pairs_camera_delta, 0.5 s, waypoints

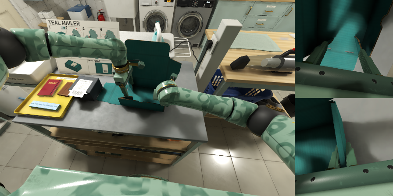R 91 -1 619, 9 7 99, 99 14 -10, 11. L -95 -51 601, 11 62 78, -22 78 -59, 75. Base. Head 6 53. Camera 527, 0 -60 -80

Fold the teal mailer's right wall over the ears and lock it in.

R: position x=-3 y=-4 z=-4 rotation rx=-0.2 ry=-0.4 rz=+0.1 grip=-6 | L: position x=-3 y=+5 z=+8 rotation rx=+0.2 ry=-0.2 rz=+0.1 grip=-1 | base forward=+0 left=+0 turn_left=+0.0
